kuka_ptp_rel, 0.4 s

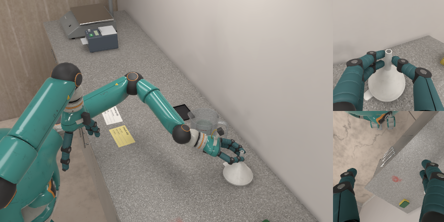R joints 158 37 -71 84 136 -106 3, 299 56 1236, 0 0 -100, 0 100 0, 126, tips 0 -75 146, 12 74 147, -12 74 147. L joints 104 88 -88 100 -155 47 1, 713 426 1013, 90 25 -36, 26 -97 -1, 11, tips 0 14 145, 12 -13 147, -12 -15 147. Torso joints 410. Camera 779 -524 1914, -28 74 -61, 93 36 1

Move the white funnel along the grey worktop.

R: PTP_REL {A1 -1.26, A2 2.63, A3 -1.16, A4 3.01, A5 -2.65, A6 5.83, A7 6.24}
R: GRIP(107.7)
R: SET_thumb({thumb_x 0.0, thumb_y 12.0, thumb_z 0.0})
R: SET_index({index_x 0.0, index_y -12.0, index_z 0.0})
R: SET_middle({middle_x 0.0, middle_y -12.0, middle_z 0.0})
L: PTP_REL {A1 1.82, A2 0.72, A3 0.68, A4 1.78, A5 2.51, A6 1.47, A7 -2.34}
L: GRIP(0.0)
L: SET_index({index_x 0.0, index_y 1.2, index_z -0.1})
L: SET_middle({middle_x 0.0, middle_y 1.1, middle_z -0.1})
